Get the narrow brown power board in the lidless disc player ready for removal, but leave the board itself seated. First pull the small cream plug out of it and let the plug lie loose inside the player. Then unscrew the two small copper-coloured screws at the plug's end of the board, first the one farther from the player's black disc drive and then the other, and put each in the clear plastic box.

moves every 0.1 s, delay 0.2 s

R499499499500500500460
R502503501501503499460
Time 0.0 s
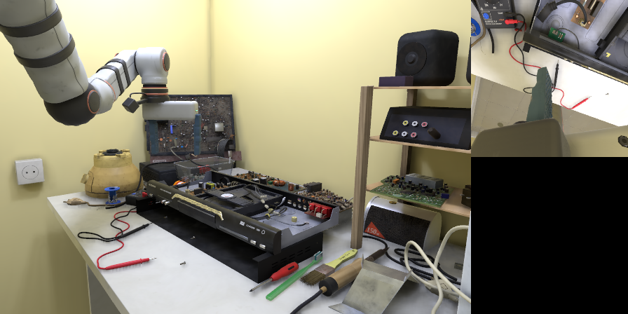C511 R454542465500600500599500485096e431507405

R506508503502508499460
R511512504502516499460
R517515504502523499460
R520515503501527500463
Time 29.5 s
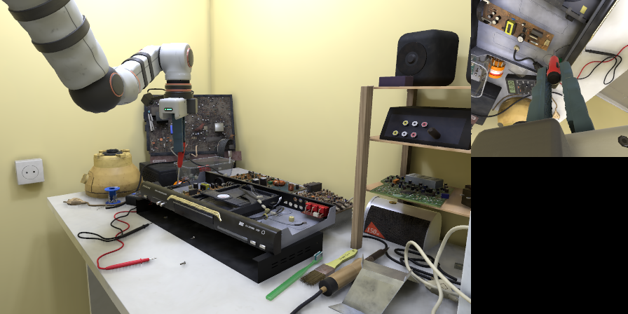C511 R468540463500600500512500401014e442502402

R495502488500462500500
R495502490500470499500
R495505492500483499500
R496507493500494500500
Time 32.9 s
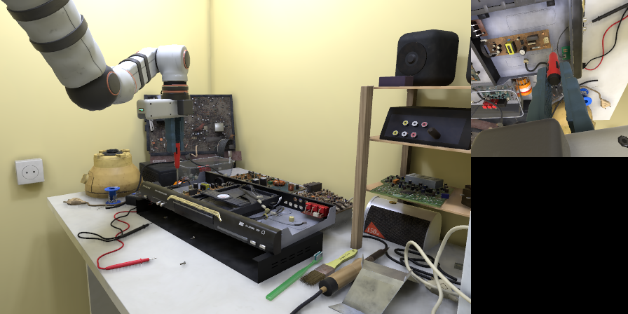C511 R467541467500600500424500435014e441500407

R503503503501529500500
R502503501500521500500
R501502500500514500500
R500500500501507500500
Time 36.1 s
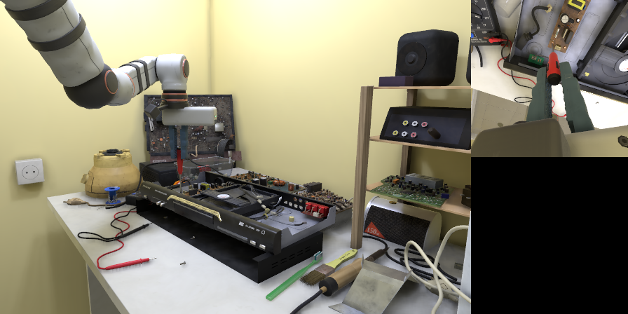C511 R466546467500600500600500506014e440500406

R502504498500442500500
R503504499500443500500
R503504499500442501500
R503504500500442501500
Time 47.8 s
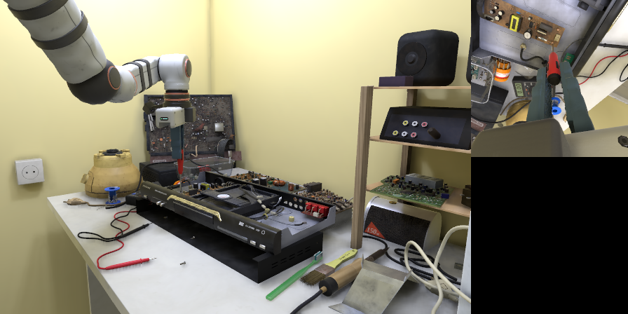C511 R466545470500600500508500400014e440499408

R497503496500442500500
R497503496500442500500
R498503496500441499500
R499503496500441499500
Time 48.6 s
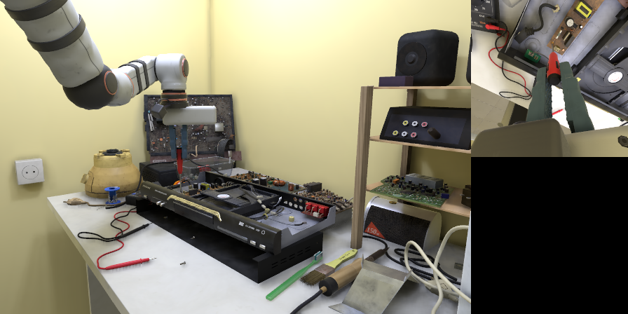C511 R466545467500600500597500526014e440501406

R502503498500442500500
R502503499500442501500
R503503500500442501500
R502503501499441501500
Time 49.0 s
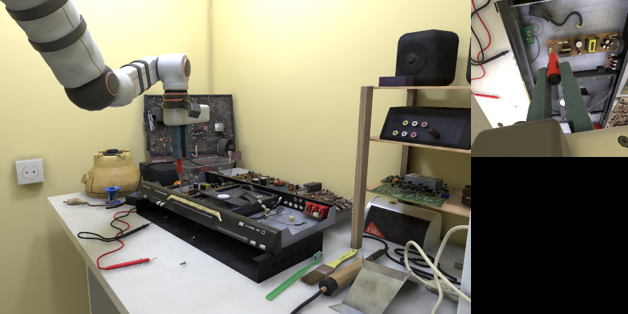C511 R467545466501600500542500591014e441501405

R502503502499441500500
R501503502499441500500
R501503503499442501500
R500503503499446501500
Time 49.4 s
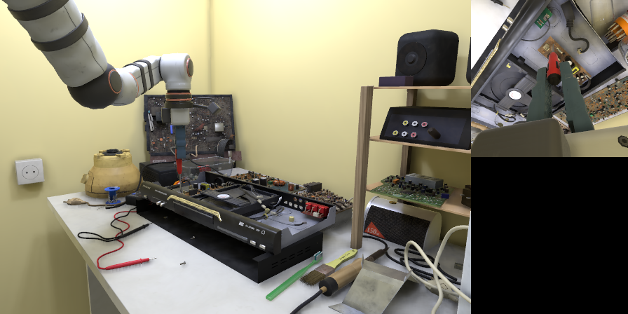C511 R469545467501600500456500590014e441500406

R500501501500466501500
R499498500500487500500
R499495500499497500500
R498493500
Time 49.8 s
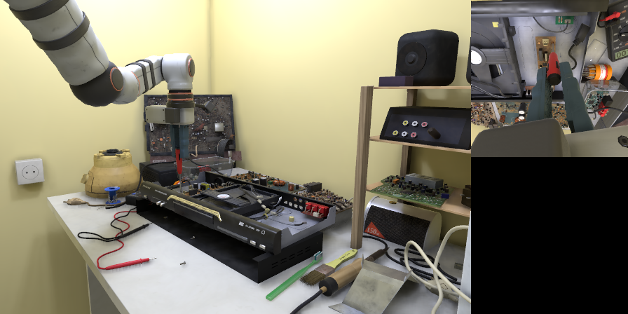C511 R469545468500600500412500548014e442499407

R498495499
hold
R499499499
hold
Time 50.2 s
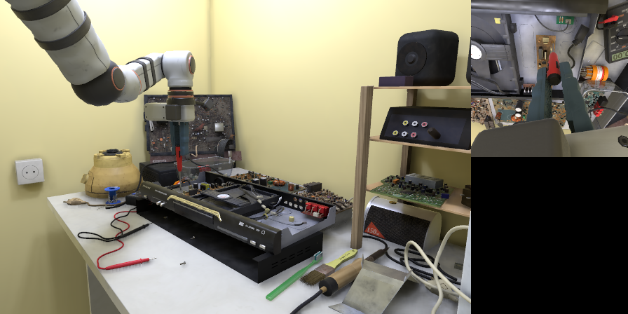C511 R469543468500600500412500547014e442499408

R499499499500504500500
R498499498500524500500
R498499496500546500500
R497500495501555500500
R497500496501557499500
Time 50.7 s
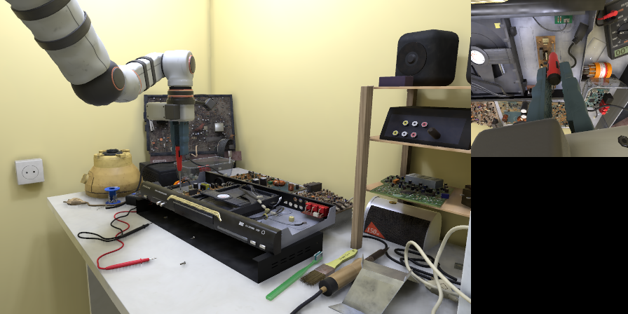C511 R469543468499600499426500568014e442499407

R496500497500557499500
R495499498500557499500
R495499498500557500500
R495500499501557500500
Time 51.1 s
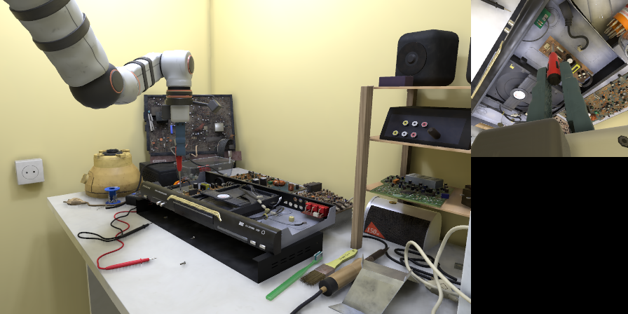C511 R468544467499600500504501600014e441500406

R496500499500557499500
R496500500500558500500
R495500502500557500500
R496500503500557500500
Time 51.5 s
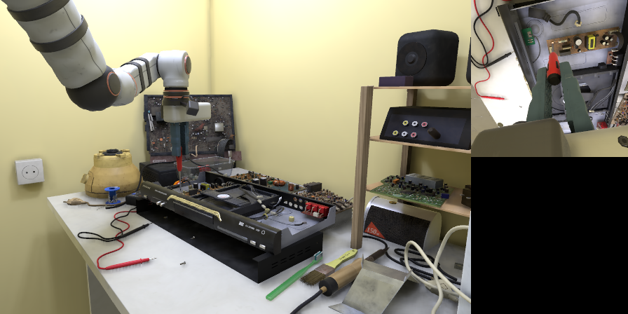C511 R467544467500600500580500560014e440501405

R497499503500557500500
R498499503499557500500
R499500503499557500500
R499500503500557500500
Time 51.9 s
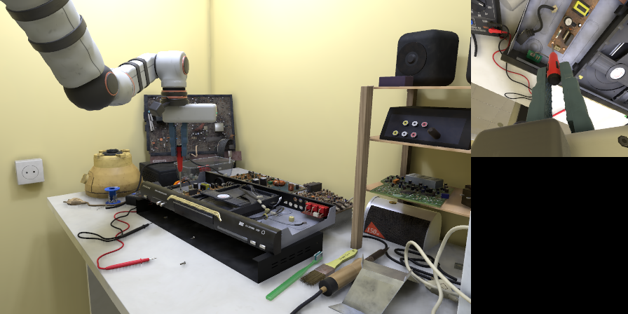C511 R465544468500600501597500477014e439500407

R500500503500557500500
R501499503500557501500
R502499502501557501500
R503500501501557500500
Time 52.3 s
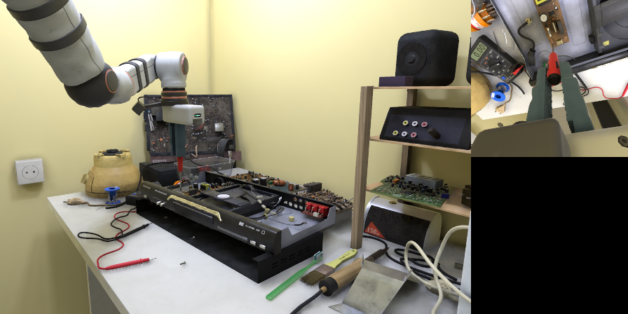C511 R466544470501600500545500411014e439499408

R503500500500557500500
R503500500500557501500
R503501499500557501500
R503501498501557500500
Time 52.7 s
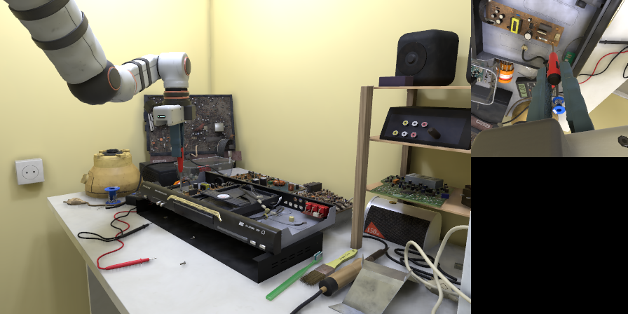C511 R467544470501600500460500408014e440498409

R503500497501557500500
R502500497501553500500
R500502498500533500500
R499504499500507500500
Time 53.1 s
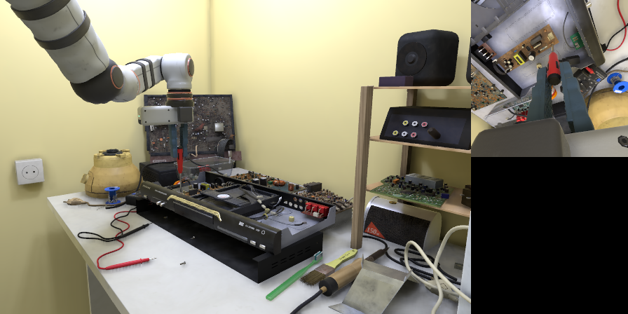C511 R469545470500600500404500472014e441498409

R498503500501477500500
R497503501500454500500
R496503502499444500500
R495503502499442500500
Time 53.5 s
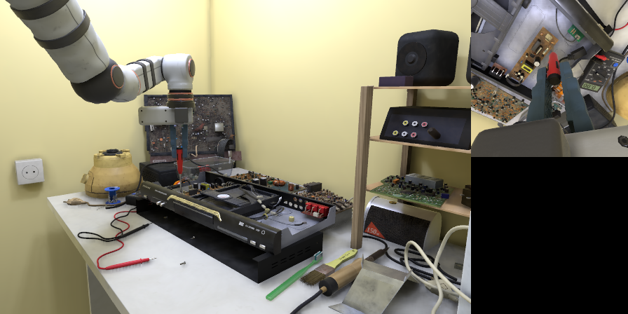C511 R469545470500600500406500466014e441498409

R495503500500441500500
R494503499500441499500
R494503499499442499500
R495503498499442499500
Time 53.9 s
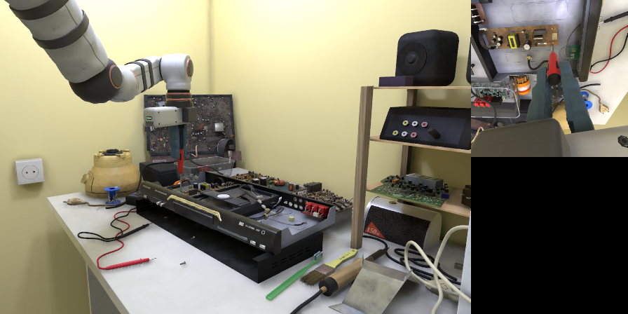C511 R467545470500600501465501406014e440498409

R496503497499442500500
R496503496500441500500
R497503495500441499500
R497503495500442499500
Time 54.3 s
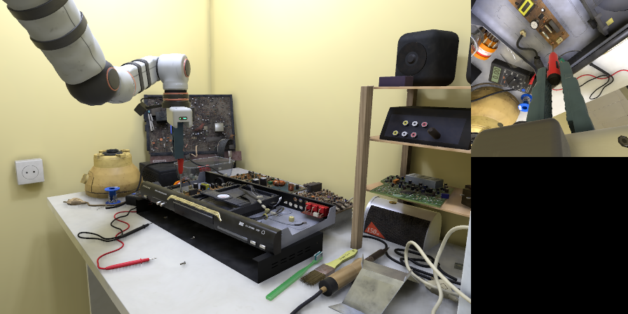C511 R466545470499600500550500413014e440499408

R499503495500442499500
R500503495500442500500
R501503496500441500500
R501503496500441499500
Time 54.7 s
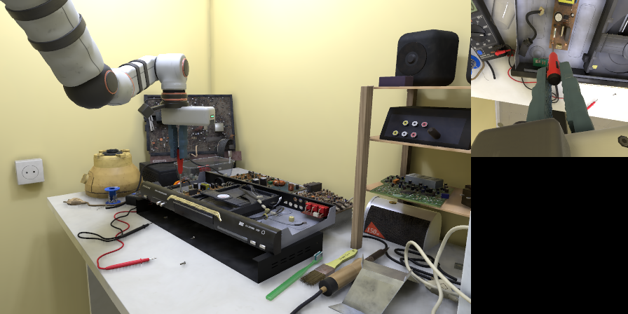C511 R466545468500600500599500483014e440500406

R501503497500442499500
R502503498500442500500
R503503498500442500500
R503503499500442500500
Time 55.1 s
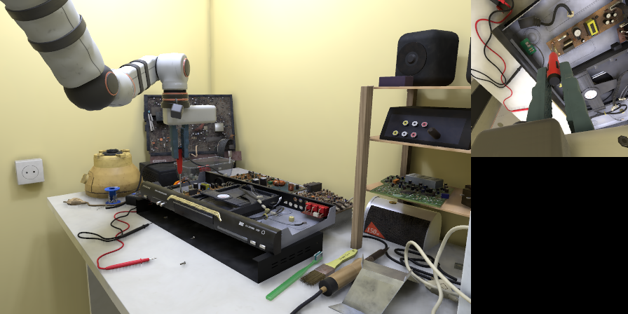C511 R467545467500600500576500565014e440501406

R503503500500441500500
R503503501500441500500
R503503502499442500500
R502503503499442500500
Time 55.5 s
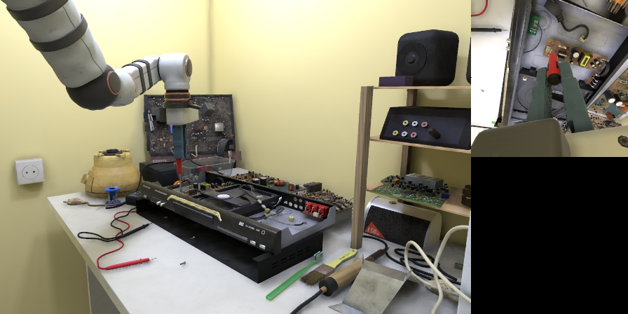C511 R468545467500600500498500600014e441500406

R501503503499441501500
R501503503500445501500
R500500502500466500500
R499498501
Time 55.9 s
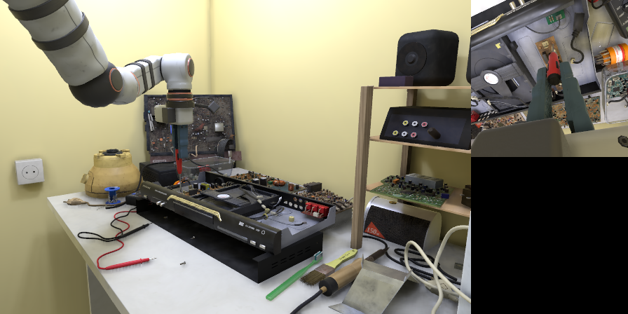C511 R469545468500600500422500563014e442499407

R499495500
R498493499500499500500
R498494499
hold
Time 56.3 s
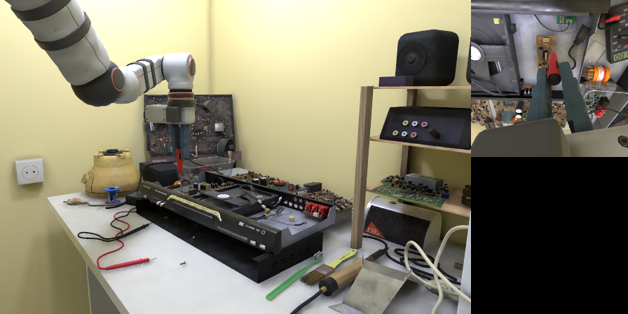C511 R470544469500600500412500547014e442499407

hold
hold
R499500498500524500500
R498500496500549500500
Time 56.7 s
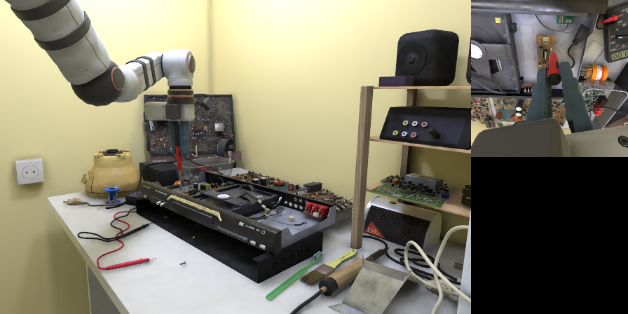C511 R469543469500600500412500547014e442499408

R497499495500556500500
R497499496501556500500
R496500496501557499500
R496500497500558499500
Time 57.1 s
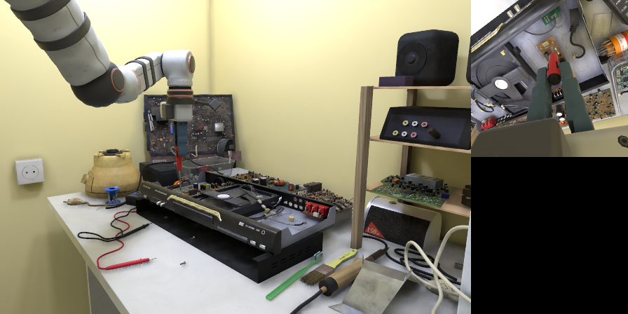C511 R469543467499600500472500596014e442500406

R495500499500557500500
R495500499500557500500
R495500500500557499500
R495499501500557499500
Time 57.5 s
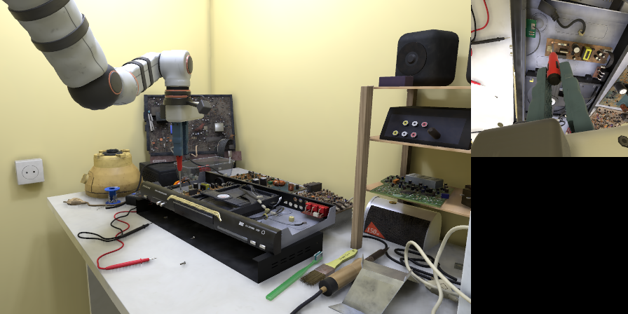C511 R467544467499600500556500583014e441501405

R495499501500557500500
R496500502500557500500
R497500503500557500500
R498500503500557500500
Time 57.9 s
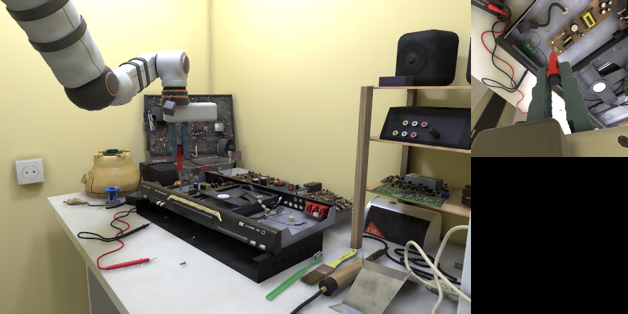C511 R466544467500600500600500510014e439501406

R499500503500557500500
R499499503500557501500
R500499503500557501500
R501500503500557500500
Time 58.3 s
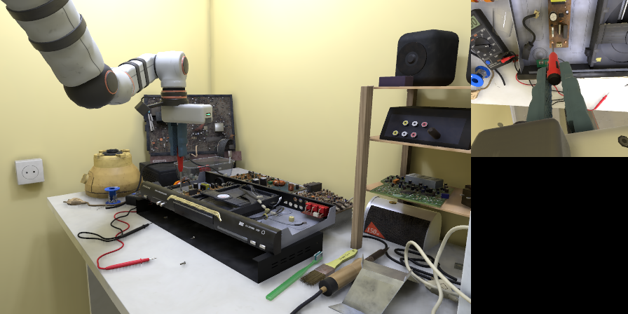C511 R465544469500600501571500430014e439500407

R502500502500558500500
R503499501500558501500
R503499500501557501500
R503501500501557500500
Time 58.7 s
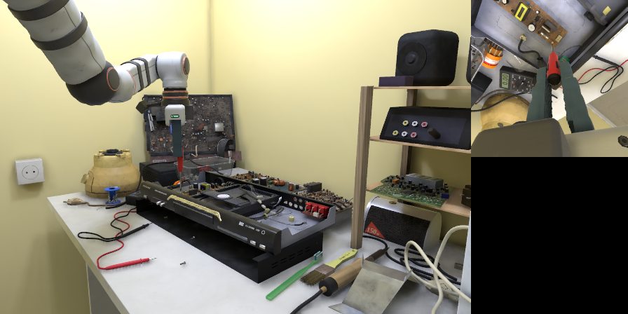C511 R467544470500600500491500400014e440498409

R503501499500557500500
R502500498500557501500
R502501497501557500500
R502501497501553500500
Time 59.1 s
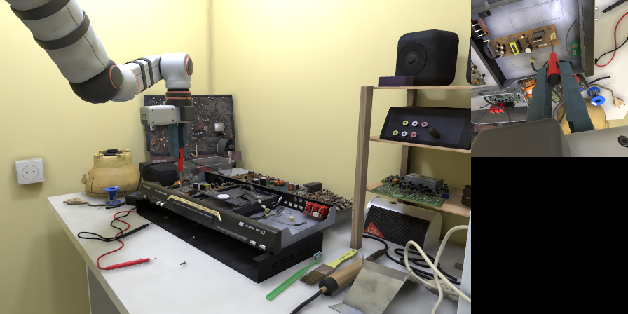C511 R468545470500600499418500443014e441498409

R501502497501532500500
R500503499500507500500
R498503500500477500500
R497503501500454500500
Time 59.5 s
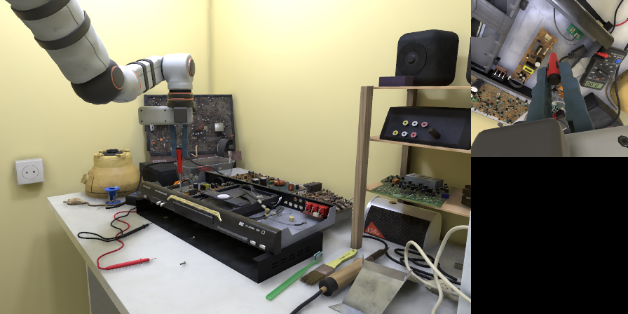C511 R469545470500600500401500489014e441498409

R496503502500444500500
R495503501499442499500
R495503501499441499500
R495503500499441499500
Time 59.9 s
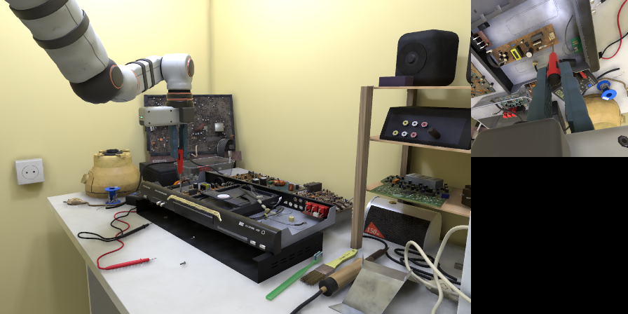C511 R468545470500600501436500423014e441498409

R495503499500442499500
R495503498500442500500
R496503497500441499500
R496503497500441499500
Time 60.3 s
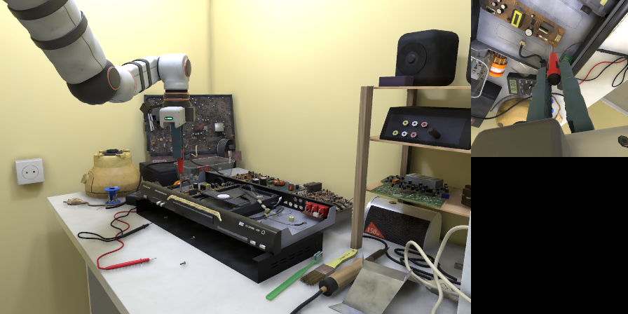C511 R466545470500600500519500402014e440499408

R497503496500442499500
R498503496500442499500
R499503496500442500500
R499503496500441500500
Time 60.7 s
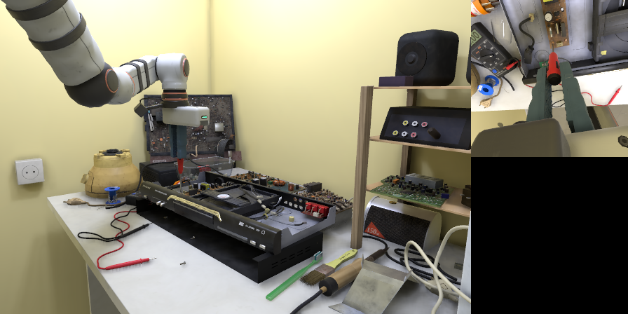C511 R466545468500600500588500452014e439500407

R500503496500441499500
R501503496500442499500
R502503497500442500500
R502503498500442501500
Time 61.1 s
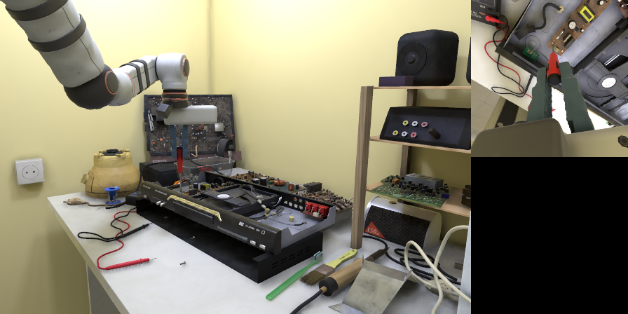C511 R466545467500600500593500537014e440501406

R503503498500441500500
R503503499500441500500
R503503500500442500500
R503503501500442501500
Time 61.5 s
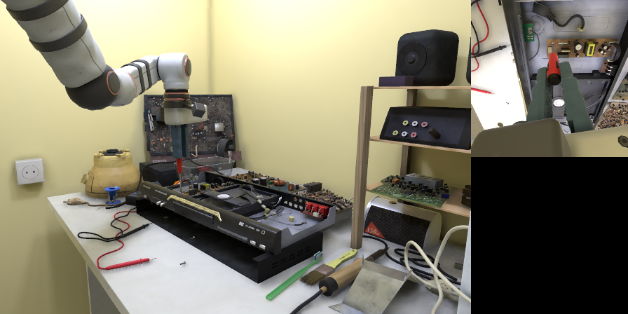C511 R468545467500600500531500595014e441501406

R502503502500441501500
R501503502499441500500
R501503503499442500500
R500502503499446500500
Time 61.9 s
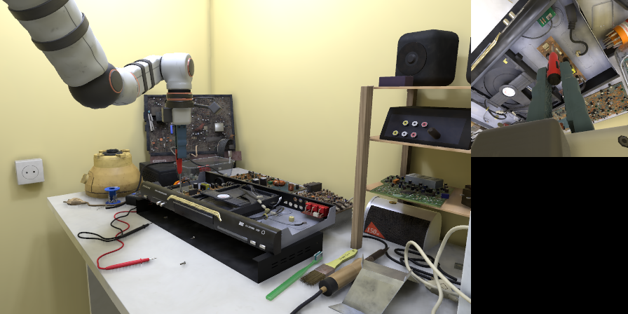C511 R469545467500600500446500584014e441500406

R500500502499466501500
R499498500500487501500
R499495499500497500500
R499493499
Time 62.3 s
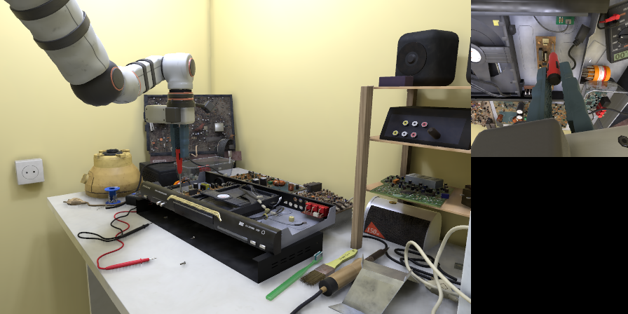C511 R469545468499600500412500547014e442499407

R498494500
hold
hold
R499500499
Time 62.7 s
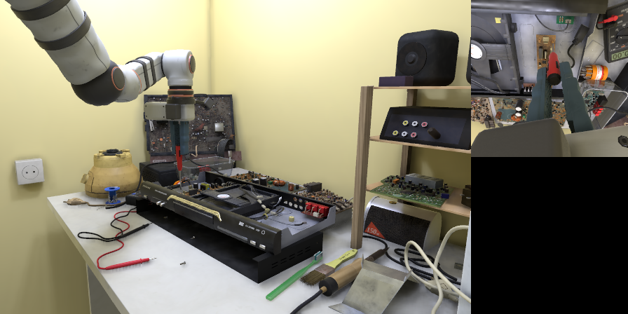C511 R469543469500600500411500546014e442499408

R499500498500504500500
R499499497500524500500
R498499496500546500500
R497499496501556500500
R497500496501557499500
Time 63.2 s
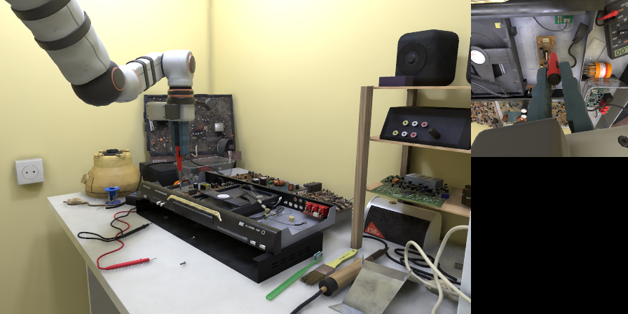C511 R469543468500600499426500568014e442499407

R496500497500557499500
R495499498500557500500
R495499498500557500500
R495500499500557499500
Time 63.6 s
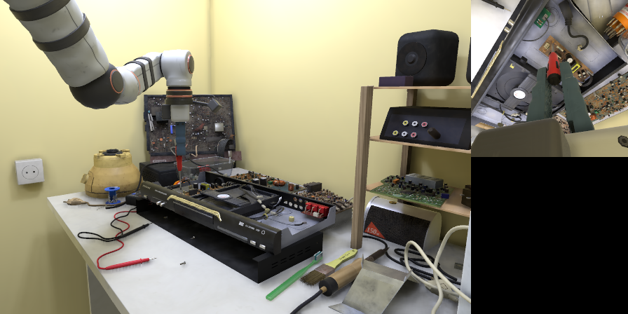C511 R468543467499600500505500600014e441500406

R495500500500557499500
R495500501500557500500
R496500501500557500500
R496500502500557500500
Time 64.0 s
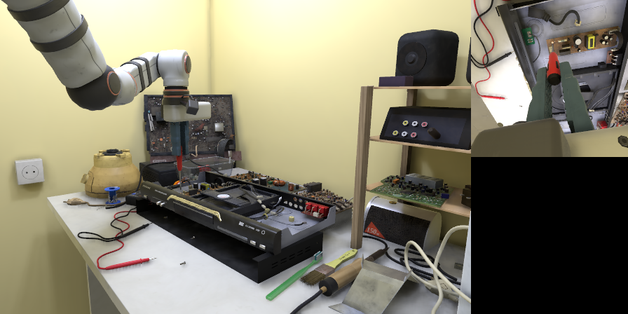C511 R467543467500600500580500560014e440501406

R497500503500557500500
R498499503500557500500
R499499503500557500500
R499500503500557500500
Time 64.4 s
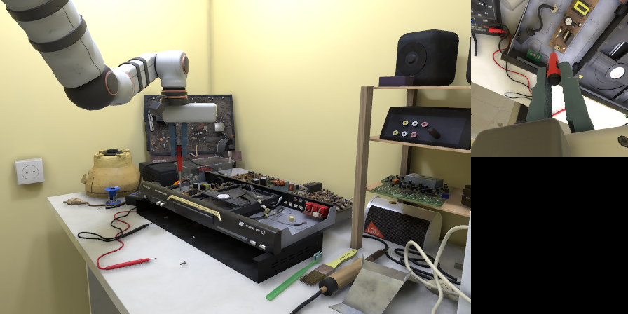C511 R466544468500600501597500477014e439500407

R500500503500557501500
R501500503500557501500
R503499502500557500500
R503499501500557500500
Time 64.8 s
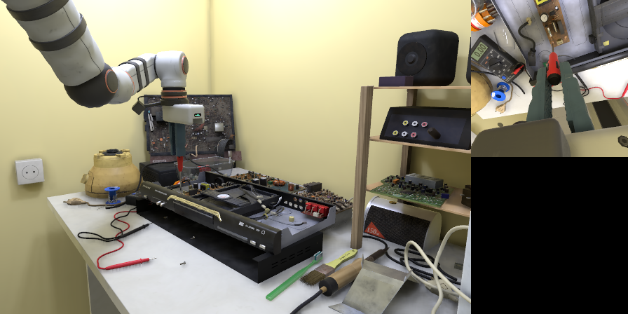C511 R466544470500600501545500411014e439499408

R503500501500557501500
R503501500501557501500
R503501499501558500500
R502500497500557500500
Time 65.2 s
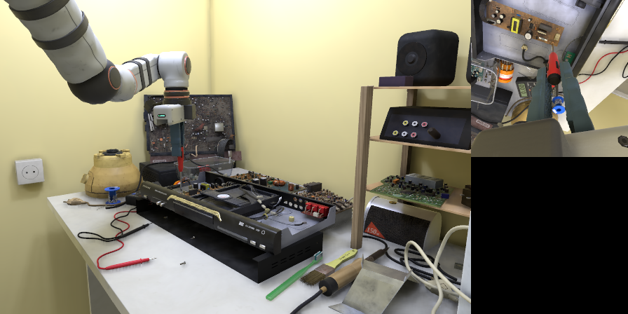C511 R467544471500600500460500408014e440498409

R502500497501557500500
R502501497501553500500
R501502497501533500500
R500503499500507500500
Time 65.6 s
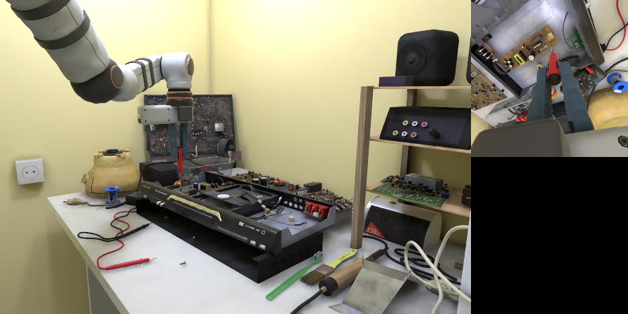C511 R469545470500600500404500472014e441498409

R498503500500477500500
R496503501500453500500
R495503502500443500500
R495503502499442500500
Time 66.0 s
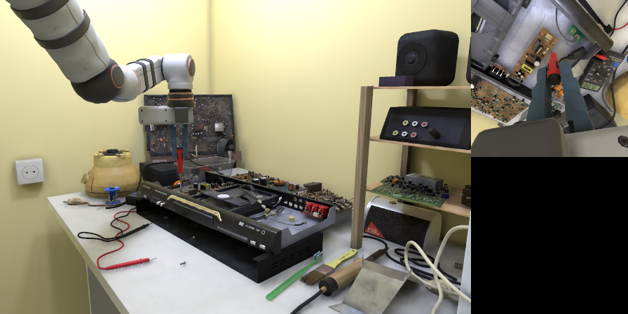C511 R469545470500600500406500466014e441498409

R495503501499442500500
R495503500499442499500
R495503499500442499500
R495503498500442499500
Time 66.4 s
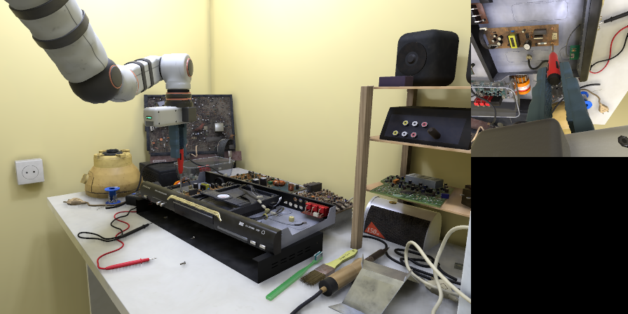C511 R467545470500600500465500406014e440498409

R495503497500441499500
R496503496499441499500
R497503496499442499500
R498503496500442500500
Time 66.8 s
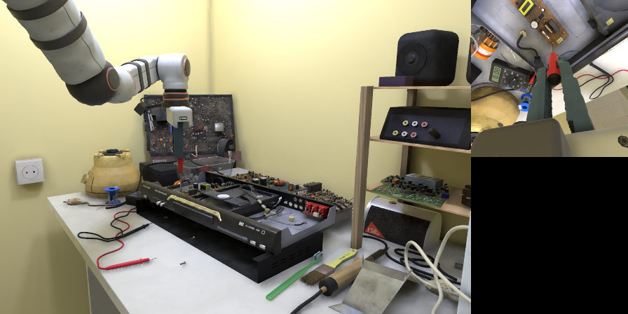C511 R466545470500600501550501413014e439499408

R499503495500441500500
R500503495500441499500
R500503496500442499500
R501503496500442500500
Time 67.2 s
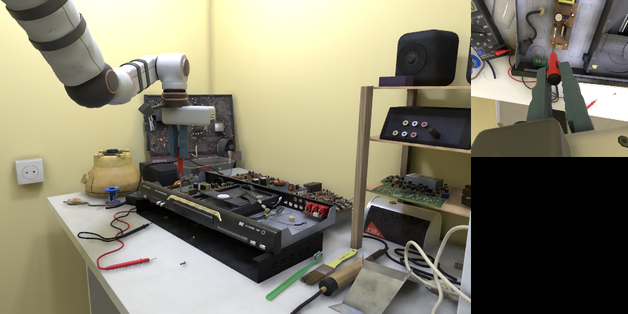C511 R466545468499600500599501483014e439500406

R502503497500441500500
R503503497500441500500
R503503498500442500500
R503503499500442500500
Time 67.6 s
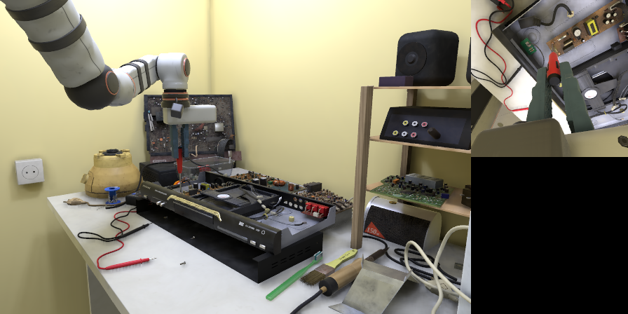C511 R467545467500600500576500565014e440501406

R503503500500441500500
R503503501500442500500
R502503502500442500500
R502503503500442500500
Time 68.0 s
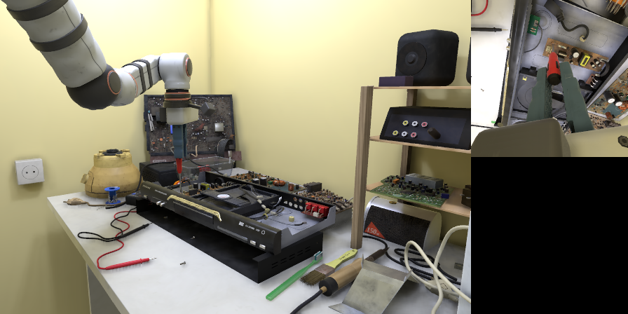C511 R468545467500600500498500600014e441500406

R501503503499442501500
R501502503499445501500
R500500502499465500500
R499498500
